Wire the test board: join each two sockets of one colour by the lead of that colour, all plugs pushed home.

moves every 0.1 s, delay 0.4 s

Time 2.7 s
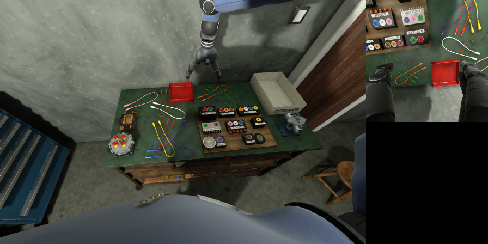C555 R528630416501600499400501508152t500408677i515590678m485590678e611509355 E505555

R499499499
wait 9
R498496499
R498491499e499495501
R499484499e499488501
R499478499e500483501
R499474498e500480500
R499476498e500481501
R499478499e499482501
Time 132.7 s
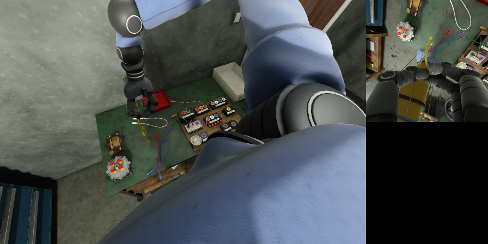C558 R457631339498597474568520570000t500493657i515511657m485504659e553527411 E461558

hold
hold
hold
hold
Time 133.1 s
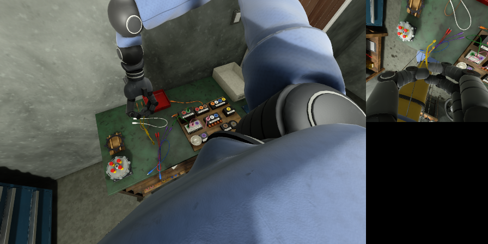C558 R457631339498597474568520570000t500493657i515511657m485504659e553527411 E461558

hold
hold
hold
hold
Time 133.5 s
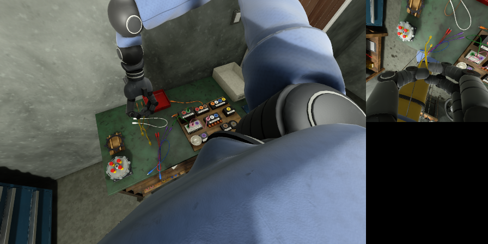C558 R457631339498597474568520570000t500493657i515511657m485504659e553527411 E461558

hold
hold
hold
hold
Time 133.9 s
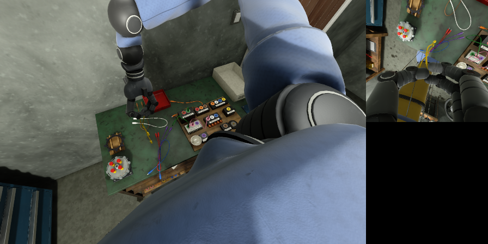C558 R457631339498597474568520570000t500493657i515511657m485504659e553527411 E461558

hold
hold
hold
hold
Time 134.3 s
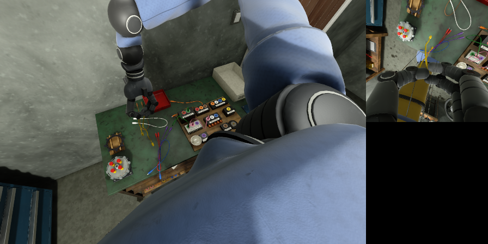C558 R457631339498597474568520570000t500493657i515511657m485504659e553527411 E461558

hold
hold
hold
hold
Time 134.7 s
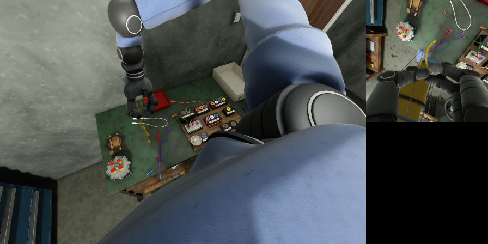C558 R457631339498597474568520570000t500493657i515511657m485504659e553527411 E461558

hold
hold
hold
hold
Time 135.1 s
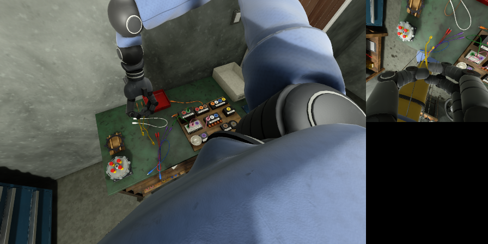C558 R457631339498597474568520570000t500493657i515511657m485504659e553527411 E461558

hold
hold
hold
hold
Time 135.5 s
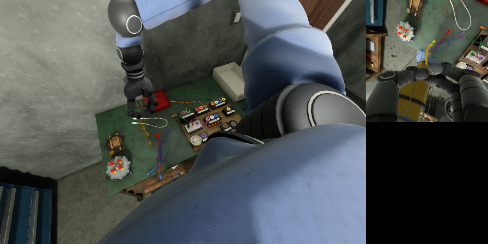C558 R457631339498597474568520570000t500493657i515511657m485504659e553527411 E461558

hold
hold
hold
hold
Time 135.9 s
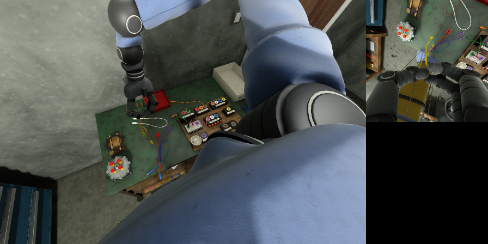C558 R457631339498597474568520570000t500493657i515511657m485504659e553527411 E461558

hold
hold
hold
R488505500
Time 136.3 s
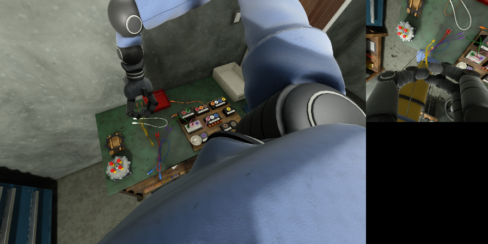C558 R457631339498597474568520570000t500493657i515511657m485504659e553527411 E461558

R475512502
R464518504501501500500
R459523505501503500500
R461529504503503499500e462515502
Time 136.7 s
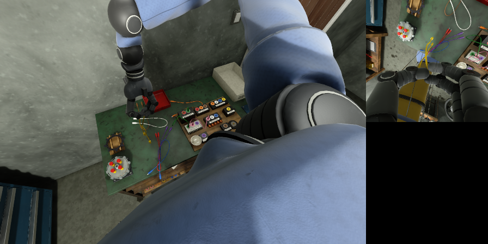C558 R457631339498597474568520570000t500493657i515511657m485504659e553527411 E461558

R468534504505503499500e461515499
R478540505506503500500e469519498
R485543507506503500500e479524500
R483538516507503500500e479518499
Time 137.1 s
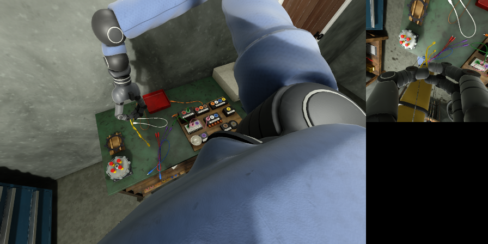C558 R441641342498597475570519569000t500493657i515511657m485504659e538532412 E461558

R477531525507502500500
R472524531507501500500
R470521533508501500500
R470521533508501500500
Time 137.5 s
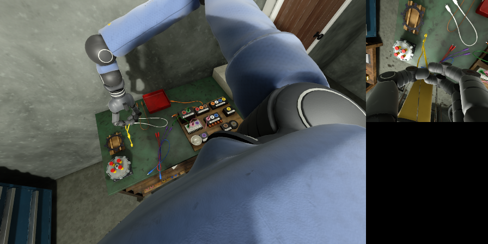C558 R431659345499598482573513567000t500493657i515511657m485504659e523540411 E461558

R471523531507501500500
R472526530506500500500
R474528529505500500500e476513494
R475531528504500501500
